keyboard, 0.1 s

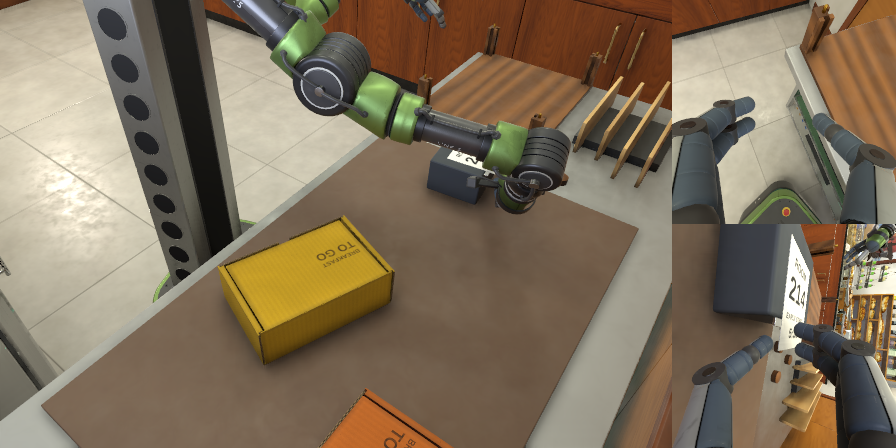R 317 640 826, 4 42 90, 3 -91 42, 21, tips 0 -20 146, 12 18 147, -12 18 147. L 272 601 1473, 55 80 23, 43 -4 -90, 59, tips 0 38 145, 12 -37 147, -12 -37 147. Base. Camera 733, 0 68 73, 100 0 0

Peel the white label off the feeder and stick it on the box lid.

-
